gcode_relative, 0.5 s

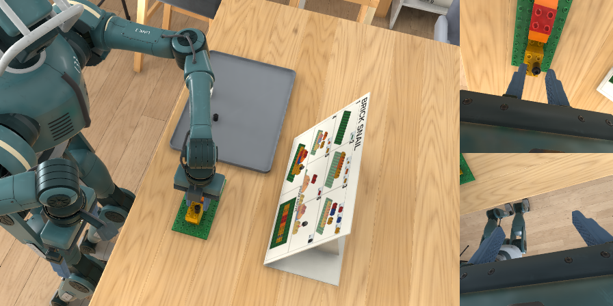R 325 -354 326, 0 0 -100, 0 -100 0, 110. L 473 -74 101, 0 0 -100, 100 2 0, 31. Base. Camera 645 -718 1241, -10 58 -81, 96 28 8

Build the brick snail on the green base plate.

T2 G91 G1 X-12.8 Y85.3 Z25.7 A0.0 B0.0 C-10.5 S31.4
